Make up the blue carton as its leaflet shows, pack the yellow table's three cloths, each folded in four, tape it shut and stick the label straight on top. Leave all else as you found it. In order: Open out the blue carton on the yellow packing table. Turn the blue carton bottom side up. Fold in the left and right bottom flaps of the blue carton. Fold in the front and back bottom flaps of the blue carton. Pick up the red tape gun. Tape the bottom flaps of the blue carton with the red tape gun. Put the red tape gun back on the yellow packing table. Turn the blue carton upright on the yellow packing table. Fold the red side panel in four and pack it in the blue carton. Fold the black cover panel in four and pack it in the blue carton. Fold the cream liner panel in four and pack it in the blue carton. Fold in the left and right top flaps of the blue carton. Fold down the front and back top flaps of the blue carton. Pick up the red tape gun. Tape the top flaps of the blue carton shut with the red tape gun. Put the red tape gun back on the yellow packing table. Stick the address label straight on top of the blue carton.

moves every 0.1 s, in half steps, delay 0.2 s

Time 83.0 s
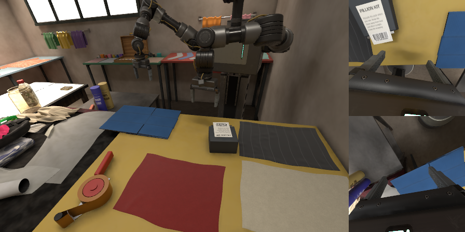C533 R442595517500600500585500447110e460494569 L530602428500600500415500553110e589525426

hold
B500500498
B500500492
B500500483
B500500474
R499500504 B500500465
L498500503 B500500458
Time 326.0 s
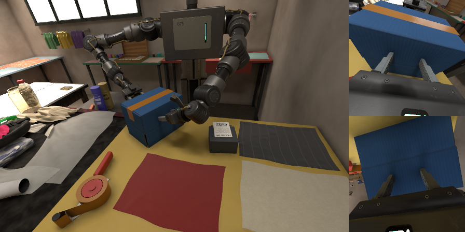C533 R447607453562542434573500569070e368536533 L480606418438542566573500569070e563545430

R506458495 L495462507
R505462493497500500500 L495462507499500502500
R503468492491496506500 L496470509494498508500
R501474491483494513500 L497476510487494518500
R501474491478492516500 L501478513482494522500
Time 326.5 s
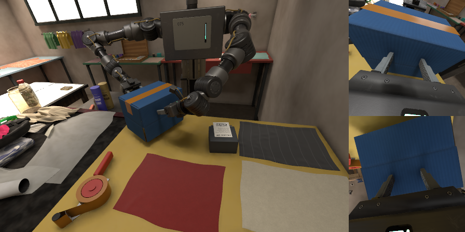C533 R447597453562542434572502569070e367531537 L480596418436543564572503569070e568537427

R503476490476492517500 L501478513482494522500
R500476490476490517500 L499478512482494522500
R500478490477490518500 L498478513482494522500
R500478490477492518500 L498476513482494522500
R501478491476492517500 L501476513482494522500
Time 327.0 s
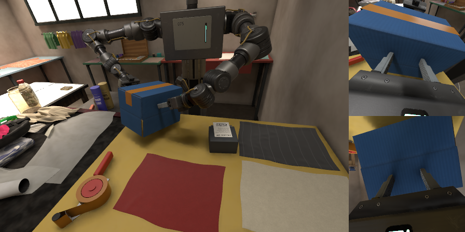C533 R445592452561539431565524572070e367529539 L481592419426540554565524572070e584535424

R501482491475490514500 L501484513482494522500
R503488490473488513500 L499490512482496522500
R501492491475488511500 L496492512482498522500
R501494491473488510500 L496492512481498523500
R501492491472488512500 L498492513481498523500
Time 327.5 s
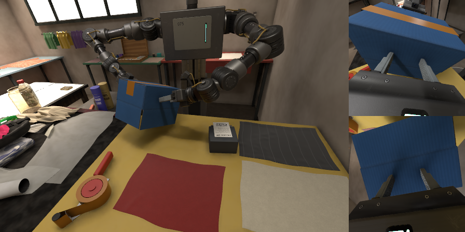C533 R444588450563533429554547570070e367529539 L483588421416534543555547569070e594536424

R503492490473488513500 L498492513482498522500
R504490491475488511500 L499492512482496522500
R503492492473488510500 L498494513482496522500
R503496492474486509500 L496496512482500519500
R501498491477486508500 L495498511483500517500
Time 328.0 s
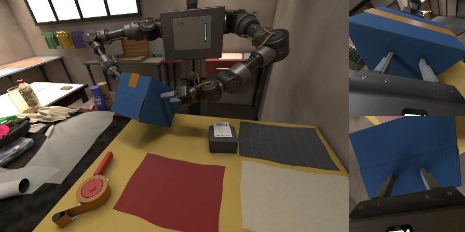C533 R443587449567524430541567562070e367531538 L483587422409524535541567562070e601541425

R504500491477486508500 L496500509483500517500
R504500491477486508500 L497502510483502517500
R506500492478486506500 L497500510482502514500
R505500493478486506500 L495502511482502514500
R503500492478486506500 L495502511482502514500
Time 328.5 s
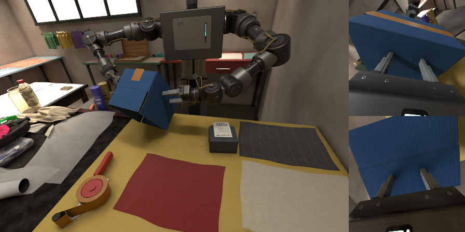C533 R443587447573515434529581551070e368534535 L484587423406515531530581550070e603545426

R503502492477486508500 L496502512484502516500
R506500492478486506500 L496502512484502516500
R506500492478486506500 L497502510482502514500e493510503
R506500492478484506500 L496502509481502513500e490504500
R505502493478484506500 L495502511480502510500
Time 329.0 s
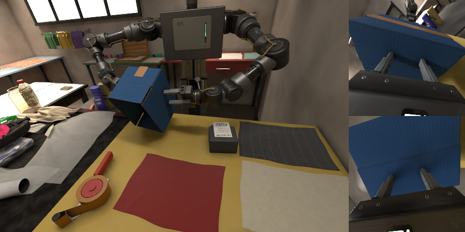C533 R442587446580508441519591538070e368537531 L484587425405508530519591538070e603549428

R505504493478484506500 L495504511480504510500
R506502492478484506500 L495502511480504510500
R506502492478484506500 L496504509480504510500
R506502492480484508500e505508469 L495504511480504510500
R506502492479484509500 L495504511481504509500
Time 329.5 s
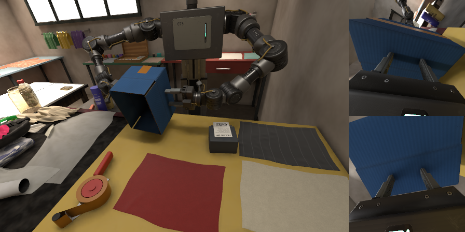C533 R441588444587502451510597522070e369540526 L485588426405503530510597521070e602551428

R506502492477482508500 L493504510480502508500
R505504493478482506500 L493504510479502509500
R505502493481484506500 L493502510481504509500
R506500495487490505500 L495500507488502506500
hold
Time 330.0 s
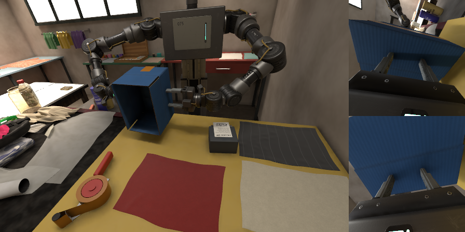C533 R441589443593500464501600504070e370542520 L485589427405500532501600504070e601552428

hold
R507498500500500500500 L494498505
hold
hold
hold
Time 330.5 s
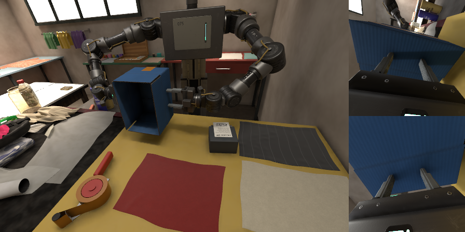C533 R441589443594500467500600500070e370542519 L485589427406500533500600500070e601552428

R507500497492494501500 L497500505492502501500
R506502495484488506500 L497502508482504504500
R505504493480484508500 L497504508479504505500
R505504493479482509500 L495504507478502504500
R505502493479482509500 L495504507478502504500
R506502495479484509500 L496504509478504504500
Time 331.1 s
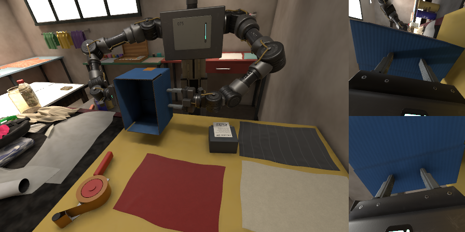C533 R440590442597500474497599489070e371543514 L485590428406501534497599489070e600551428

R506504495479484509500 L496506512478504504500
R505504493479482509500 L496504509478504504500
R505504493479482509500 L494504508478504504500
R505504493480484508500 L495504507477504501500
R506506495480484508500 L496506509477502501500
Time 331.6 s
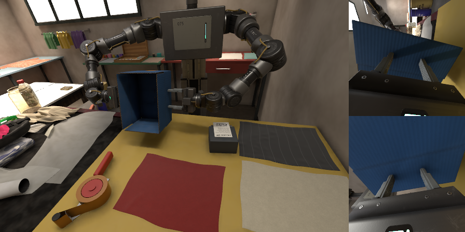C533 R440591440599504488492595470070e373542507 L486591429407504536493595470070e599549427

R505508496479484509500 L496508509477500501500
R506508495479486509500 L496508509477500501500e498488496
R506508495479486509500 L494508508477500498500e498488496
R506510495479486509500 L494510508477500498500e500488497
R506508495479486509500 L495508507477500498500e501492498
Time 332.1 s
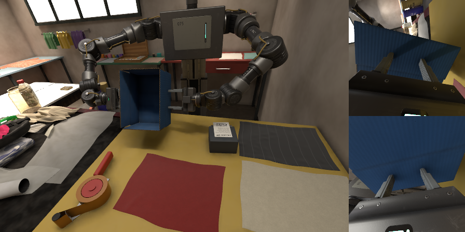C533 R439593439600510499491587452070e375539499 L486593431407510535491587452070e599545426

R506510495479486509500 L497510508477500498500e501492498
R506510495479486509500 L495510507477500498500
R505510493479486509500 L495508507477500498500e495486497
R505510493479486509500 L494510508477500498500e501494498
R505514493476486510500 L494514508475498497500e501494498
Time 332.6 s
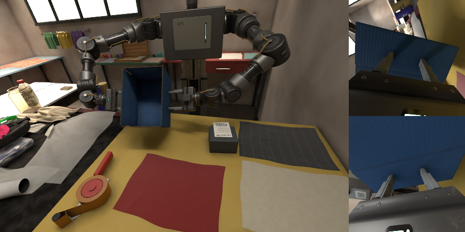C533 R439596438598518509492575434070e378535491 L486596432407519532492575434070e600543426

R506518495473488507500 L496518509474496496500e497492498
R507520493473488507500 L496518509472496495500e498494499
R506522495473488507500 L494520508472496495500e502504501
R506520492473488507500 L494520508471494496500
R507520493473488507500 L495522507472494497500e499508502
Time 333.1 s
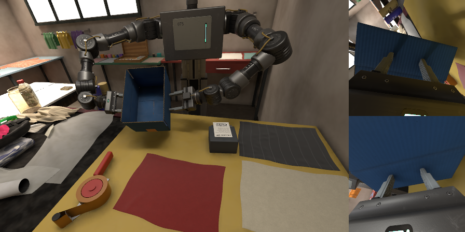C533 R438600436595526514496560420070e382532484 L487600434407528525496560420070e602542426

R507522493471488509500 L495520507474494496500e505512503
R506522495471488509500 L494520505472494495500e500512503
R507524493472490505500e508500489 L493522507472494495500
R507526493472490502500e506512495 L493526507472492495500
R506528495473492500500 L491526509472492497500
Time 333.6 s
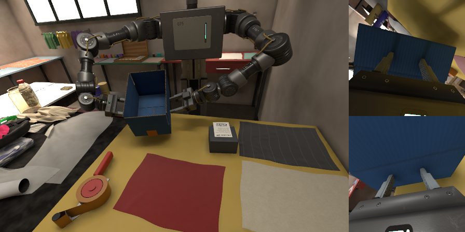C533 R438605434592536517502538408070e385530479 L487606435408536513502539408070e602544426

R506528495473492500500 L491526509472492497500
R508528496471492499500 L493526507472492497500e494532508
R509528494470492501500 L494526508474492496500e500546514
R509528494470492501500e505516496 L494526505474492496500e500544514
R509528494473492500500e504520498 L494526505475492497500e491538513
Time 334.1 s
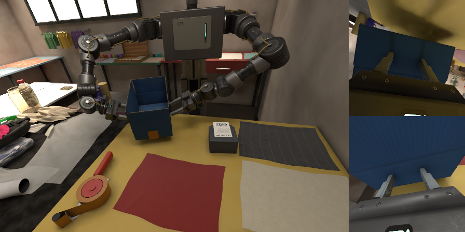C533 R438612432591540514509515402070e387534477 L486613437409541498509515402070e602550428

R507534497483494500500e507526497 L492530504483496500500e487534511
R507538500 L492534501e487532511
R507540500 L493538500
R509536501 L494534501
R509524501 L494522501
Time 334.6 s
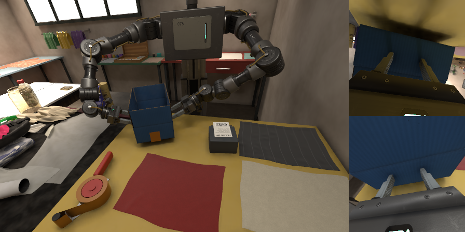C533 R438621431590543512514500401070e389540476 L486621438410542488513500401070e600559431

L494508501
hold
hold
hold
R506504502 L493500500
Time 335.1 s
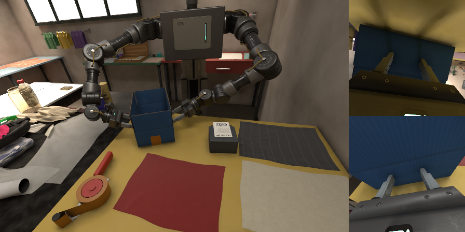C533 R438625431590543512514500401070e390543476 L486625438410542488514500401070e600561432

R506508502 L493504500
R508510503 L494506501
R509508501 L494506501
R509506501 L494504501
hold
L493502500500500500500
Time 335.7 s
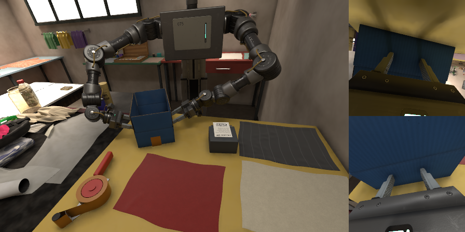C533 R438626431590543512514500401070e391544475 L486626438410542488513500401070e600562432

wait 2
R503502502 L497500500
R499502502 L502500501e509508504
R493500500 L506498502e517510507
R488496499 L513494502e521508508
R481478499 L522478504
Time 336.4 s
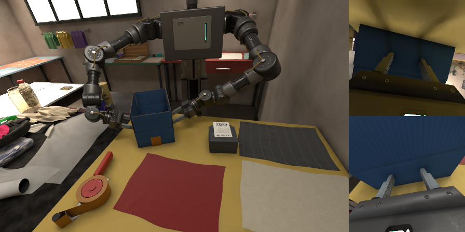C533 R438627431590542513514500401070e391545476 L486626438410542488514500401070e601564433

R474464499 L529466504
R468454497 L532456503
R468456497 L531456505
R480470498 L519472504
L506488502
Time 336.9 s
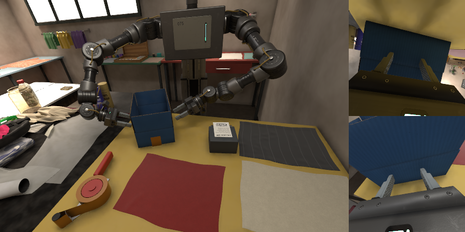C533 R431619430590543512514500401070e388539477 L493619439410542488514500401070e610559432

hold
L500500500
hold
R498484496498504506490 L505490493498500496490
R495456489496508516500 L512474484495500487500
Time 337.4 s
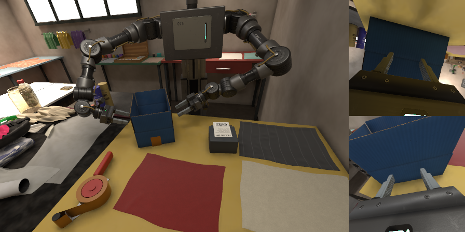C533 R430617430590542513514500401070e388538477 L494617439410542488514500401070e611558432

R489432485494512525500e473404525 L516460474492502480500
R489422485493512527500e471402531 L518458471492502477500
R487424488492512529500e474416540 L518458471493502475500
R486424485493512530500e479426539 L517456473493502475500
R490428483495512528500e484442536 L518458471493502475500
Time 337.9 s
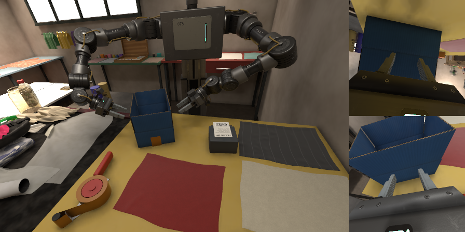C533 R428603427582557503506497400060e382518484 L498609434417553486512493401060e610540427

R497434480493512527500e487454532 L519460467492502477500
R510444475492512529500e492468521 L521464461490502476500
R524458473493512530500e502476504 L523470457490502473500
R538470468495512528500e508486489 L527474453491502471500
R546482464495512528500 L527478448491502471500
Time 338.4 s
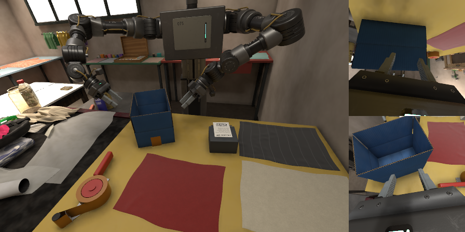C533 R427587422565576490496490401060e379507490 L503599426429569483508484402060e605517424

R552486461492514529500 L528480447491502471500
R555486461492514529500 L528480447490502473500e466434510
R556486464493512527500 L530480448490502473500
R557486465493512527500 L532480449490502473500
R562492465493512527500 L540482448491502471500
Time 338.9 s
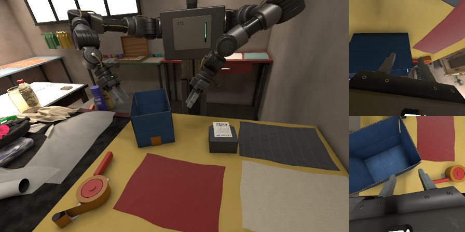C533 R440583413542588478488482402060e386501481 L510594412447582478501474403060e598499426

R569498469493512527500 L547486448491502471500e487472508
R578500470494512525500 L554488448490502473500e497484505
R583502473494512525500 L559492452490502473500
R583504473493510524500 L562490451490502473500e497484505
R582506475493510524500 L562490451490502473500e498492503
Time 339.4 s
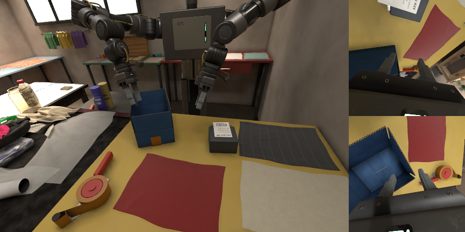C533 R457581405518594470483473405060e405494463 L521590399468590472492468406060e595492428

R582504475493512524500e631476437 L562490451490502473500e496496502
R584504476494512525500 L561490450490502473500e496502499
R566502481496508519500 L550492462492500477500e500508497
R536502491497504510500 L526496481
hold
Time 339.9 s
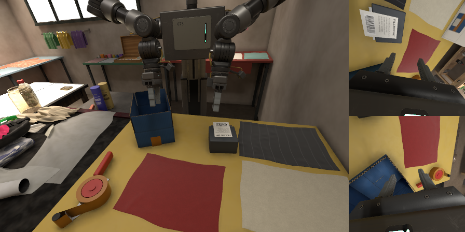C533 R478583398495593464481464409060e437489449 L537587387489593464482463409060e595491428

hold
hold
hold
hold
L506502499
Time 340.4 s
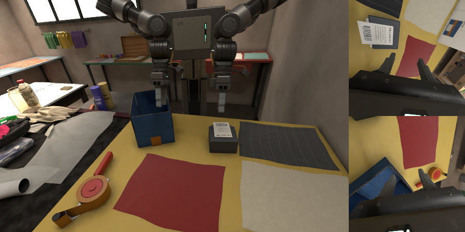C533 R480583398492593463481462409060e439489448 L539587386492593463481462409060e595491428

R503498500 L503502500
hold
L500500500
hold
hold
